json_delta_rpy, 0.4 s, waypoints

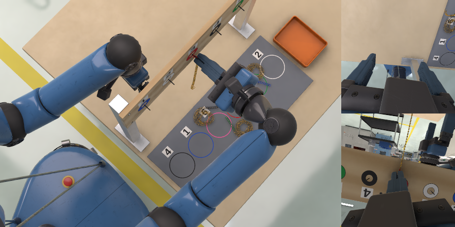R 561 -5 383, 0 95 -32, -92 -13 -38, 1. L 446 119 181, 0 0 -100, 0 -100 0, 94. Camera 290 -190 1480, 13 13 -98, 74 -67 0

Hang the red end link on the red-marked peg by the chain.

{"right": {"position": {"x": 0.2, "y": 0.0, "z": -1.3}, "grip": 0.11}, "left": {"position": {"x": 0.0, "y": -0.1, "z": 0.0}}}
